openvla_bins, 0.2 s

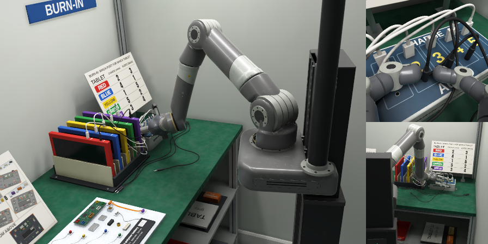R -161 27 1827, -47 9 88, 83 -29 47, 13, tips 0 -19 158, 30 117 164, 0 17 160, -30 123 158. Base. Camera 854, -6 -91 -41

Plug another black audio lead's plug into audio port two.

128 128 128 128 128 128 22 128 128 128 128 131 125 128 127 129 128 128 128 128 128 128
